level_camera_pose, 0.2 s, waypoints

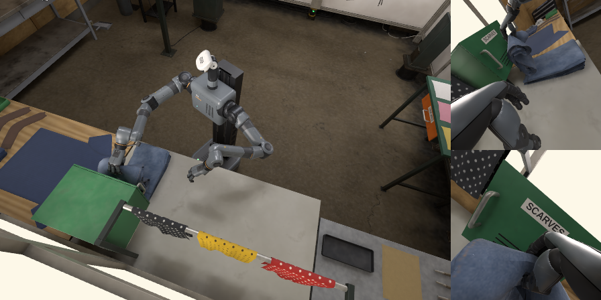R -543 1191 557, -9 96 -28, -28 -30 -91, 16, tips 6 28 123, 25 58 125, 6 63 126, -14 67 121. L -104 1249 568, 0 100 1, 97 0 24, 62, tips 17 -7 123, 27 -86 124, 6 -86 124, -16 -86 121. Base. Camera 2290, 4 86 51, 100 -5 0
R364798389491596472472470409016t500500500i500500500m500500500r500500500 L474812392500600501597500524062t500500500i500500500m500500500r500500500 B500500500

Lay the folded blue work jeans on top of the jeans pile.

R365797390492596472473470408002t515544480i498477489m500482492r500494499 L474812392500600500597499524062t500499500i500501500m500501500r500501500 B500500501
